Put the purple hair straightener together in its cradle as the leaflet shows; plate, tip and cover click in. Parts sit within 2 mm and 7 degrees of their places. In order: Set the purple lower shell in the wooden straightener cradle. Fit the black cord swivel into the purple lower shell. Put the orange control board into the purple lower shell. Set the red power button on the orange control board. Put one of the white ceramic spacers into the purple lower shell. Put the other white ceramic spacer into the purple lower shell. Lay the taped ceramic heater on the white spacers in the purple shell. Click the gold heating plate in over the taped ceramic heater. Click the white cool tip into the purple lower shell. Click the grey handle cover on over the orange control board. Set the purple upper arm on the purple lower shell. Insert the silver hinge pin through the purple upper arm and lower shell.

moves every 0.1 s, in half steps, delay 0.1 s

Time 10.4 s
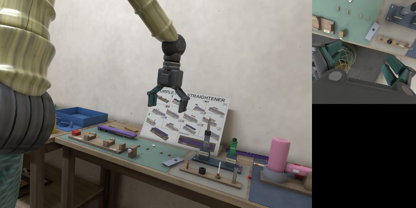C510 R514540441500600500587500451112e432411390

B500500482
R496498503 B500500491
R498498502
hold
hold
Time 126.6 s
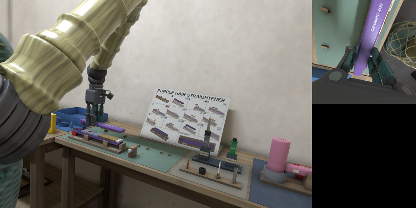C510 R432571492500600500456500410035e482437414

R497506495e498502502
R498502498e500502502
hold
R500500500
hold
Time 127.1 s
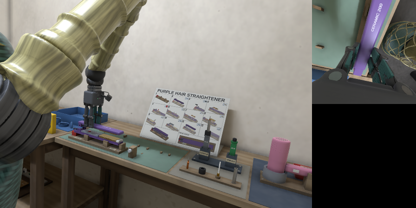C510 R431572491500600500455500410035e482437415

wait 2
R500502500
R500506498
R500508498
R500510500
R500510500
R500510500
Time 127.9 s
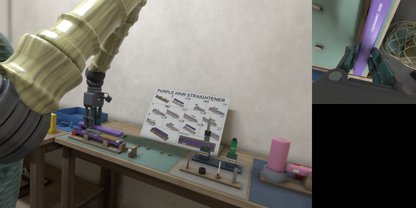C510 R431575490500600500455500410035e481438416

R500510500
R500510500
R500510500
R500508500e487498505
R500506500e482494504
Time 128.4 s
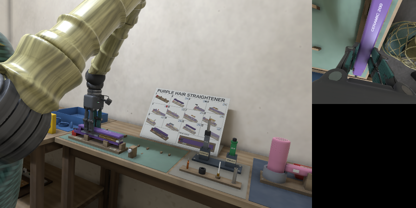C510 R431577490500600500455500410035e480438417

Re490496502
hold
R500500500
hold
R498500500500502500510
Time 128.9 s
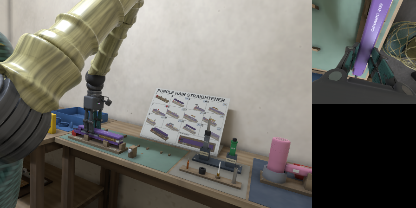C510 R431578490500600500455500410035e479438417

R500500500500502500508
R500500500500500500500
hold
hold
hold
R502482500
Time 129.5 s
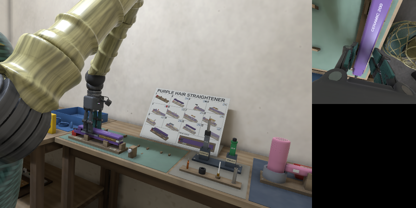C510 R431578490500600500455500411043e478438417

R507466495500498500500
R532460477500488500500e540488457
R563468459500476500494e574496440
R589480447500452500500e604510426
R600490439498428500489e623528420
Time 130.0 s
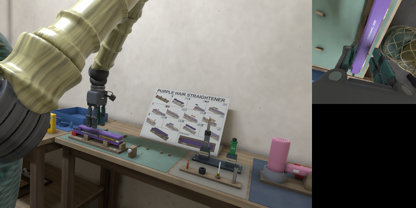C510 R441570485500600500467500405038e493436404

R603496434498412500500e632542414
R605500434498406500496e631552409
R605506434498404500500e624562404
R602512437500404498500e611566404
R591522443500406498500e593566416
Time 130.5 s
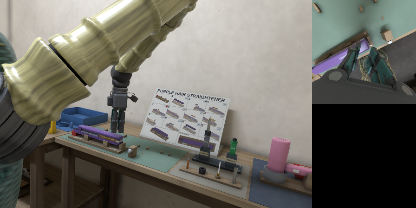C510 R468570467499600500548501412027e527451379

R573528455498416498500e571562437
R545530471498438498500
R522528485498462498500
R507518495500482498500
R500510500500492500500
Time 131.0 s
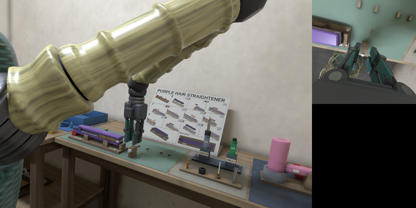C510 R482577459500600500588500452027e538461370

hold
hold
hold
R491504487
R484510473e501500494
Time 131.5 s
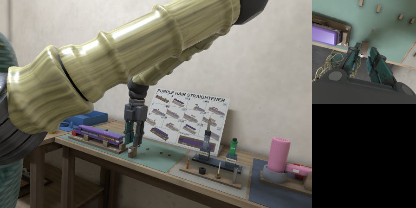C510 R482578459500600500589500454027e538462369

R479514465500498498500e503500493
R479516465
R485520475
R491522485
R496518493
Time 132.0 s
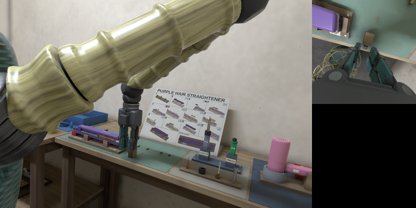C510 R478582451501600500589500455027e538462369

R499512496
hold
R498502500
R498500500500500500473
hold
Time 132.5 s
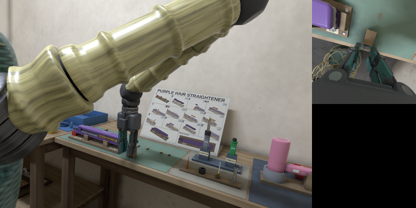C510 R477585450501600500589500455027e538462370

hold
hold
hold
hold
R494500489
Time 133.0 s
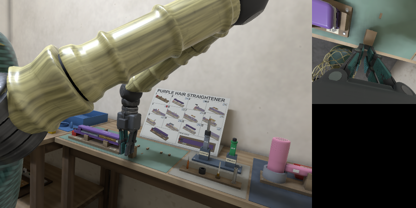C510 R477585450500600500589500455012e538462370

R487502478e504502489
R484500471
R484500471
R478500472
R467498478
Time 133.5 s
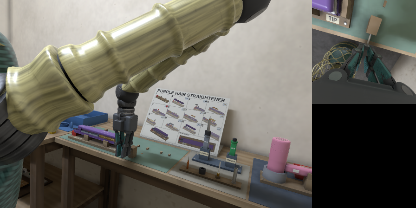C510 R473585443500600500589500455012e538461367

R444496503e478484543
R420494530e461482581
R402494550498500500500e444478607
R395494556498500502500e436480611
R391492557498500502500e432486609
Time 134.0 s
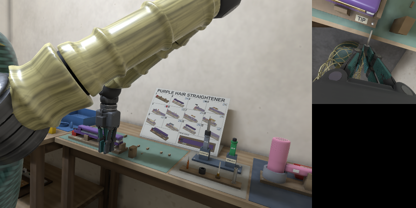C510 R452584450501600499589499455012e526455389

R389492559499500504500e429494604
R388492561497500505500e426498598
R390492561e425502593
R394492560498500502500e427508586
R402492558498500502500e432510577
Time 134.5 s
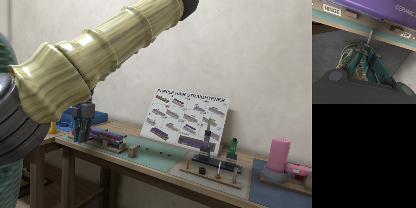C510 R423582466500600496589499455012e505454415

R415494554499500504500e441512563
R434496548e453512548
R457496539500500502500e468510533
R473498530e480508522
R487500517
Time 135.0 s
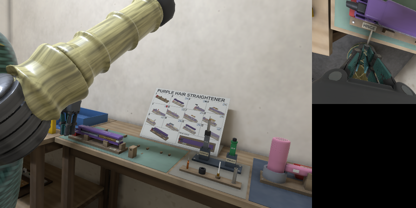C510 R407580478498600495589500455012e493457428

hold
hold
hold
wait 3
R502500500
hold
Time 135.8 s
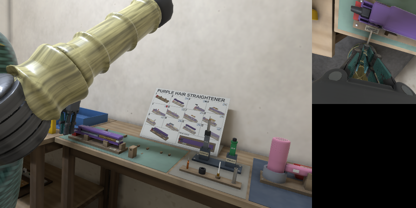C510 R407581478498600495589500455012e493457428

hold
hold
R500500502
R501500506
R502500510
R502500510
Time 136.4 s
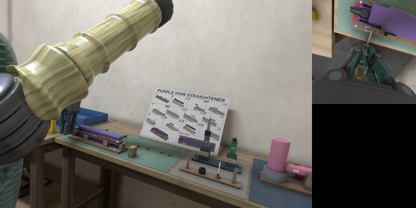C510 R407581479498600495589500455012e493458428

R504500507
R503500505
R503500505
R504500507
R504498509
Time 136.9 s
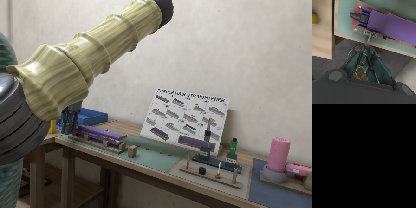C510 R408581481498600495589500455012e493458429

R504498509
R504500509
R504500509
R504500509e507508503
R504500509
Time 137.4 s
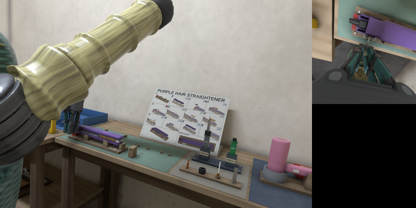C510 R409581484498600495589500455012e494459429

R506500509
R506500509
R504500509
R504500509
R504500509
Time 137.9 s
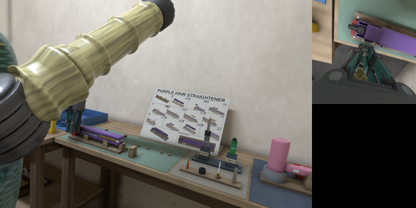C510 R411581486498600495589500455012e495460430

R504498509
R504498507
hold
hold
hold
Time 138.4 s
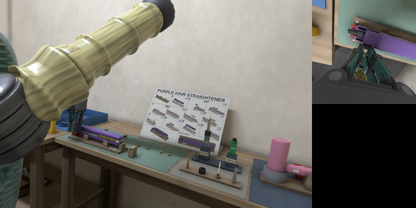C510 R411580488498600495589500455012e495460430

R500500500500500500510
R500500500500500500509
hold
hold
R500492500
R500476500e506494491
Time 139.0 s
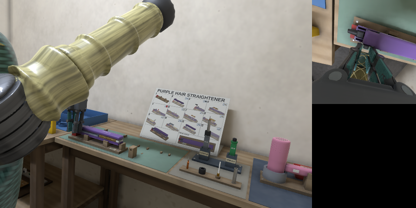C510 R412580488498600495589500455021e495460429

R500466500e507490486
R500470500500502500500e504488487
R503478504500518500508e496484489
R508484509502542498500e487474486
R513490512502568498519e474462483
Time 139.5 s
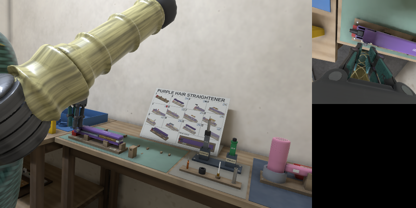C510 R412573489497600496584500446030e495456426

R513494514502590498500e458450482
R513496516503604495516e443442481
R515498515503608495500e433440483
R515498513501606496504e427444484
R517498513501602496500e424450487
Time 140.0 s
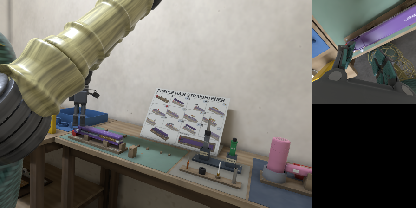C510 R416572492498600499512500401059e479442421

R515502513501584496500e435464491
R513502512502558498500e456478496
R510504508500532498500e476490501
R505502503500514498500e488498502
R500504502500504500500
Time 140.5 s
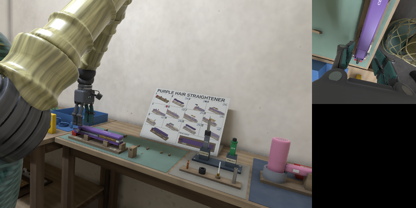C510 R419573495500600500456500410059e469436421

hold
R502500500500500500500
hold
hold
R498512498
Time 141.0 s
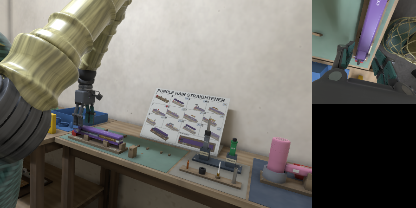C510 R419573495500600500455500411059e469437421

R500524498
R500530498e474500513
R500528500e461494510
R500520498
R500514498
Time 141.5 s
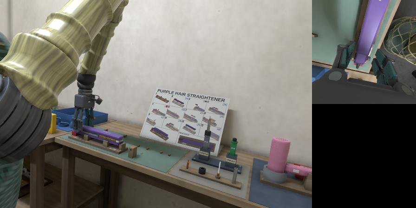C510 R419580495500600500455500410059e463437424

hold
R500502500
R498500500500500500484
hold
hold
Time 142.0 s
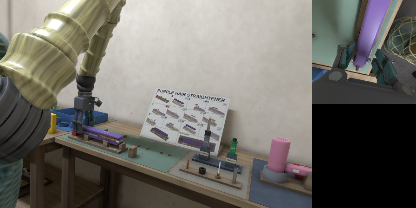C510 R419581495500600500455500411045e463437424

hold
hold
R500500500500500500497
hold
hold
R500500500500500500508
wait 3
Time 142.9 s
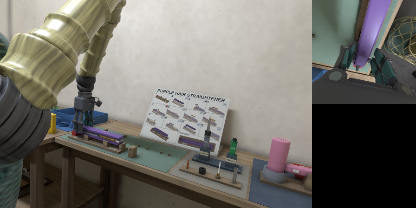C510 R419581495500600500455500411053e463437424

R500490498
R500476498
R500460498502500500505
R497446496e508476468
R494436491500500500508e513474463
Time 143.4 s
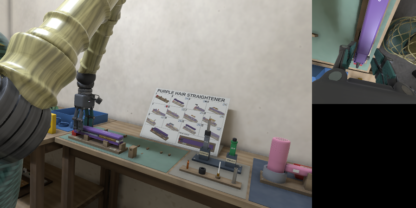C510 R419575495500600500455501411056e464433419

R493434487e510474459
R493442487e507476464
R494456489e505482473
R496474493e503490485
hold
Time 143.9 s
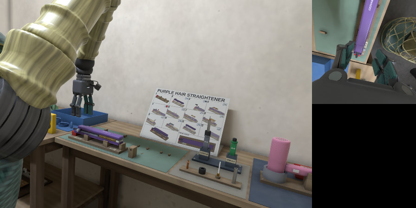C510 R418560492500600501455501410061e466428411

hold
hold
hold
hold
hold
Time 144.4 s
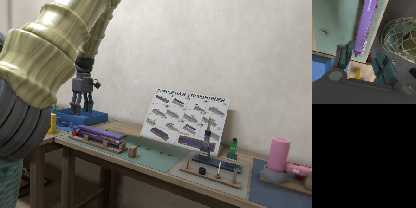C510 R418560491500600500455500411061e466428411

hold
hold
hold
hold
hold
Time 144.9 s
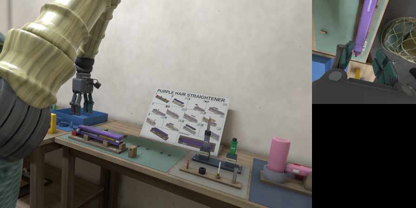C510 R418560491500600500455500411061e466428411

done
